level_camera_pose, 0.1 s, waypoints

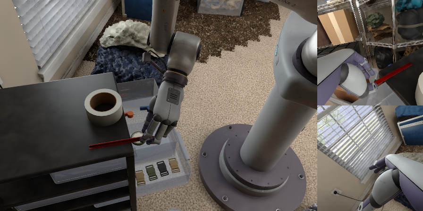R 72 457 1004, -82 40 -42, -37 20 91, 106, tips 16 -12 136, 28 115 137, 6 116 138, -18 116 134. L -7 581 408, -41 89 -20, -7 19 98, 20, tips 17 -35 136, 24 -70 138, 6 -72 138, -11 -29 80. Camera 1244, 3 75 66, 100 -5 0
R518614501418540458463520591106t500500500i500500500m500500500r500500500 L498645352459589480493519598020t500500500i500500500m500500500r500500500

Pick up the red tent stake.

L498645352458588480494519598027t500504500i500497499m500498500r500498506
